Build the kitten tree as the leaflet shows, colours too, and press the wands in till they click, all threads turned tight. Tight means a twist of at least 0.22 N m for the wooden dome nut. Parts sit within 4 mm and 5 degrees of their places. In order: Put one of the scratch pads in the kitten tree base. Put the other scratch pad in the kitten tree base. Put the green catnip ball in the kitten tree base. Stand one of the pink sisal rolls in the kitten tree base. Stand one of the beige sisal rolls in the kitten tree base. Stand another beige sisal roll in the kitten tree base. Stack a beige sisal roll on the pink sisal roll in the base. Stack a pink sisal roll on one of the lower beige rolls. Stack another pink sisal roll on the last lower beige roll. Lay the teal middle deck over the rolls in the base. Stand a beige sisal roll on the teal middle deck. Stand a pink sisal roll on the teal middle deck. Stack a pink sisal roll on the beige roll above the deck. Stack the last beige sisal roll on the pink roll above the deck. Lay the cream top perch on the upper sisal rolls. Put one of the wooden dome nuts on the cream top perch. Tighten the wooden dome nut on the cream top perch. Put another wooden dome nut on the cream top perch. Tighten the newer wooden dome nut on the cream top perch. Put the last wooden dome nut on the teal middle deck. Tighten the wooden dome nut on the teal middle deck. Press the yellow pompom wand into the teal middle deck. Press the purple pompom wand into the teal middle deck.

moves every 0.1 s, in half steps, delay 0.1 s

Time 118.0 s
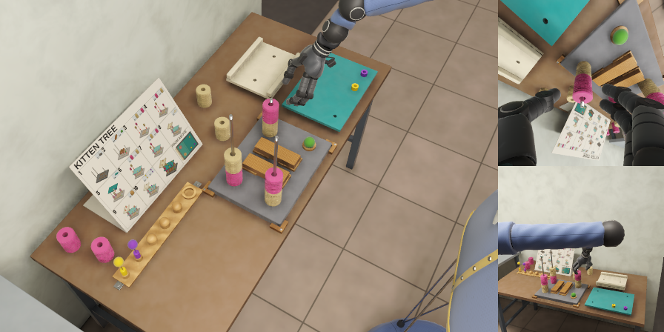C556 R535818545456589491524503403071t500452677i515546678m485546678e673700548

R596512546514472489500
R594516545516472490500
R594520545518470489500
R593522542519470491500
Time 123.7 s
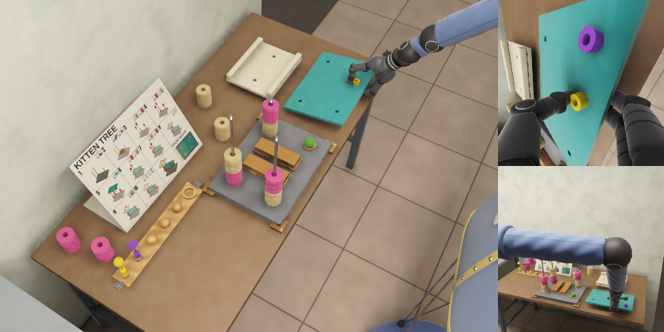C556 R597860589442579521573561469017t500480673i515521675m485519675e710706539

R489488504508502526500m500484495
R489486504508502526500t500516495i500486496m500482494
R488486503508500526500t500514495i500483494m500479492
R488484503509500524500
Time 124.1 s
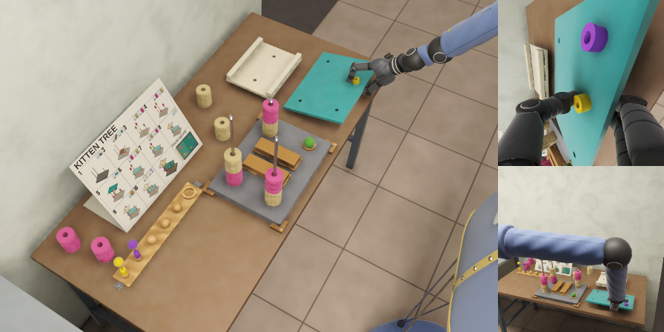C556 R595859590431568525562573472009t500487671i515519676m485519676e709707539

R495482502509500524500t500515495i500482494m500478492
R502470496511494525500
R512460492513490524500t500517493i500484494
R519450491515488525500e491514500
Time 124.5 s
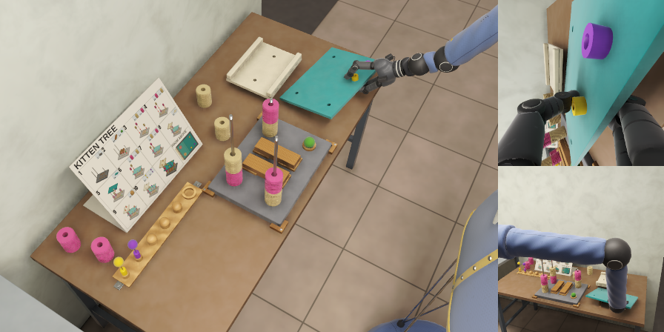C556 R593854591420553527549585479008t500487674i515517676m485516676e705709541

R518448490514486526500e484518501
R518452490512484527500e474528504
R516454490512484527500e471536506
R518450490512484532500
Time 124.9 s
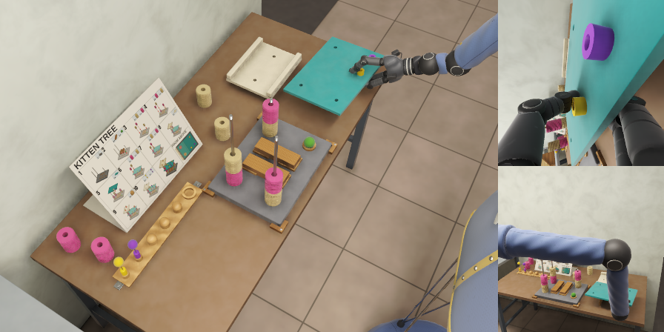C556 R596846590411540523539592490007t500487674i515517676m485517676e706710540

R521448488514482533500
R516458490511486525500
R507476494504494515500
R503486497502498510500
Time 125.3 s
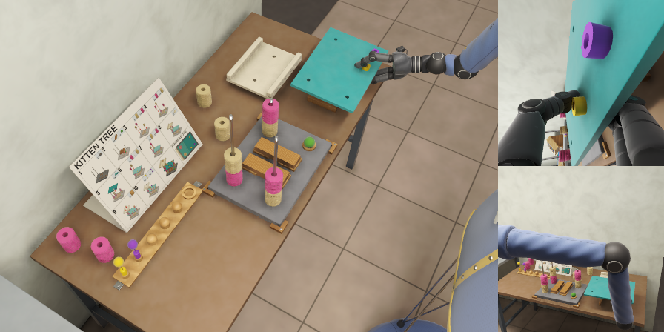C556 R599837588404522515523597500007t500487674i515517676m485517676e703714541

hold
R501492498
R501492498500500504500
hold
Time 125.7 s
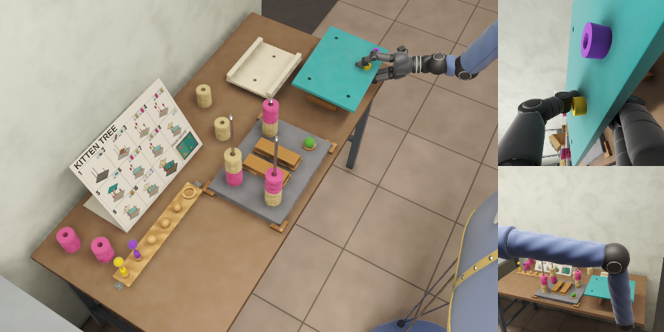C556 R599836588403520515520598501007t500487673i515517676m485517676e702715541

hold
hold
R501476498499500497500
R501454498499500493500
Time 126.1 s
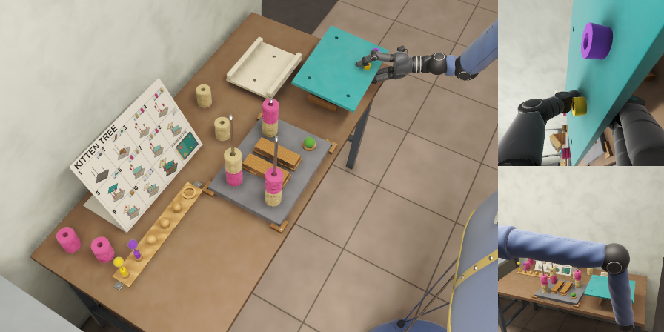C556 R599836588403520514520598500007t500487673i515517676m485517676e702715541

R499428497498500490500t500515493i500483493m500479491
R496412489496500489500
R485404475
R472408456e555454472
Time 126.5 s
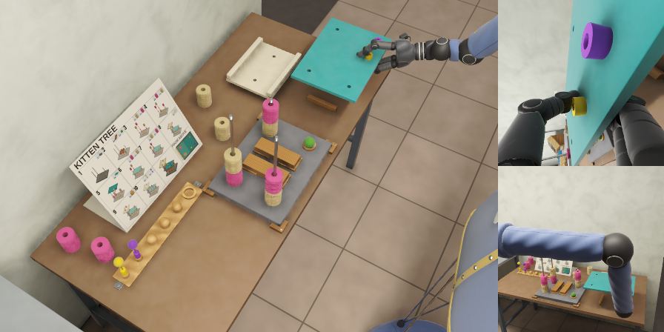C556 R598821587405528515528596498007t500487674i515517676m485517676e715701537

R458418443e544470476
R451424438
R448428432501500503500
R447432429
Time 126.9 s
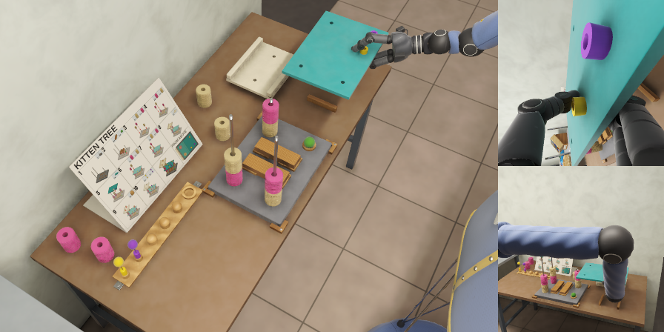C556 R588805574405529515529596498007t500487674i515517676m485516676e727691531

R446434431
R447432434498500504500
R449430435e512498492
R448428436500500504500
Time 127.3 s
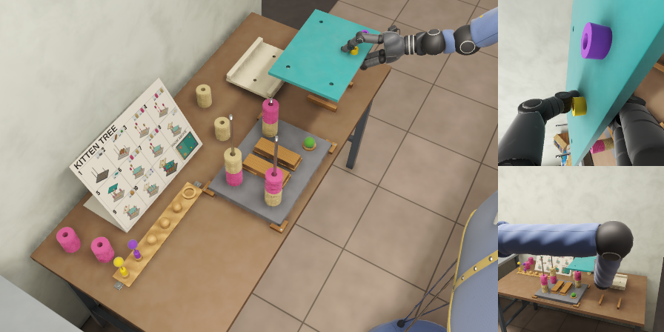C556 R576791560406529516529596498007t500487674i515517676m485516676e731686528

R448426436
R447430434501502503500
R446434431
R445440429500500504500m500478490
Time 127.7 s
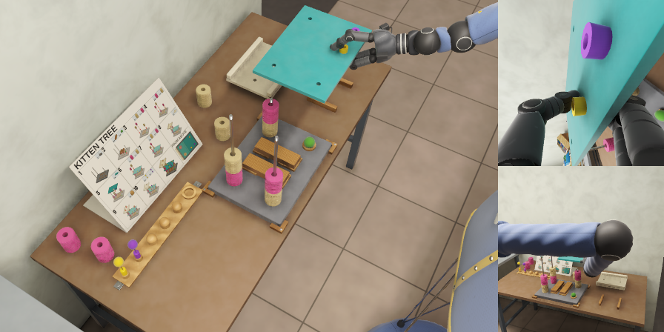C556 R564777546406528517528596498007t500487674i515517676m485516676e733685527

R445448424e481518513
R444456420500500504500e476524518
R442464414e465530524
R443474412500500504500
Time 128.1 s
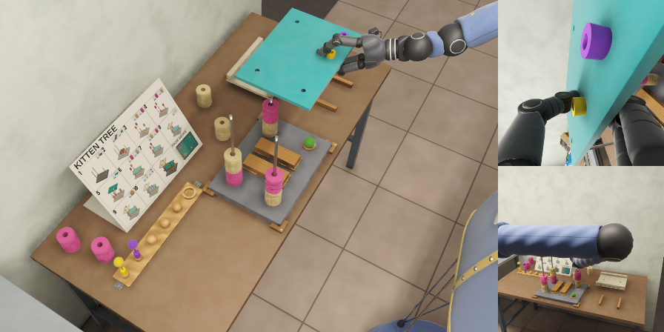C556 R551767530405527518527596498007t500487674i515517676m485516676e729689529

R442486410
R444492411
R452506418
R460518429
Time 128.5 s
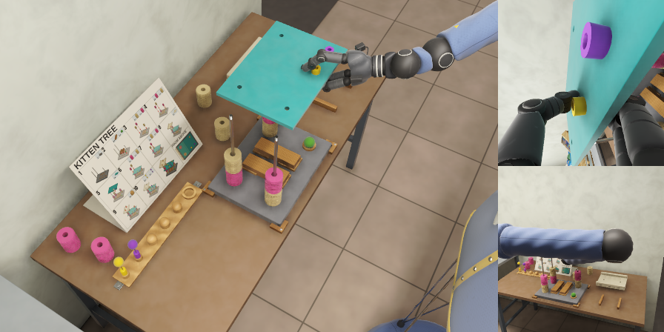C556 R540765513405527518527596498007t500487674i515517676m485516676e716697537

R478522457499502502500
R491516481
R501510494
R502506496
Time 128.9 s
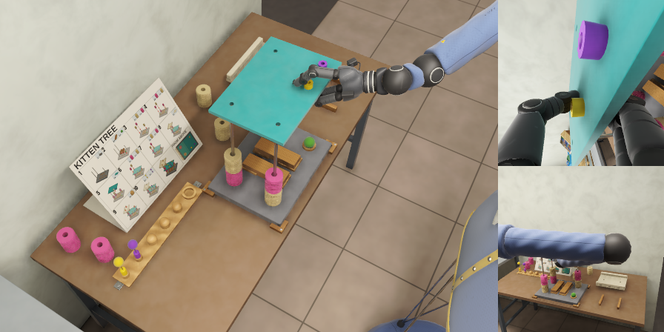C556 R534770504405527519527596497007t500487674i515517676m485516676e705705541

R500502496
Rt500514494
hold
hold
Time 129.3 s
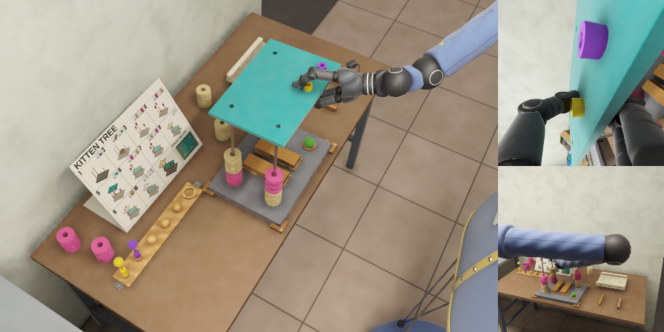C556 R534772503405527518527596498007t500487674i515517676m485516676e703706541

R500500496502500505500
R500508496501500507500
R497514497500498509500
R497516497502498510500
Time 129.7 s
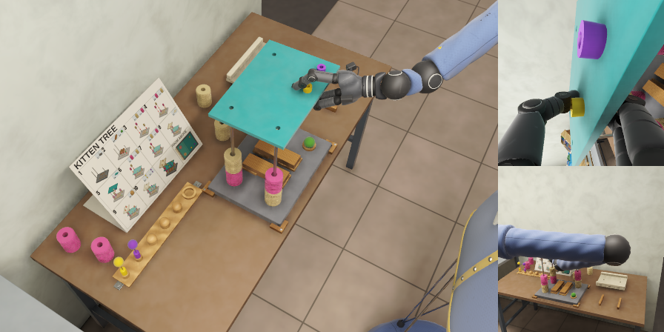C556 R534774503405525518525597498007t500487674i515517676m485516676e702707542

R500518496
R502516496502500505500
R502514496
R502514496
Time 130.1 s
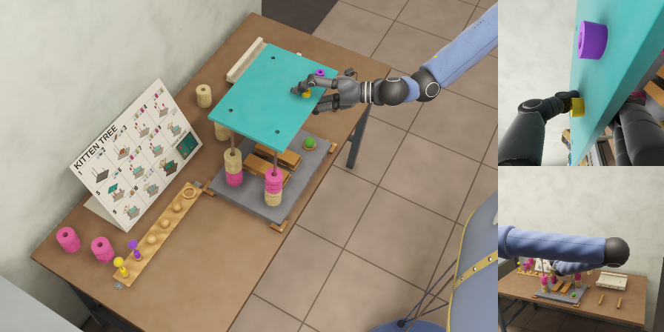C556 R533779503404521517522598499007t500487674i515517676m485516676e699710542

R499512497
R499512497
R502512496
R502508496
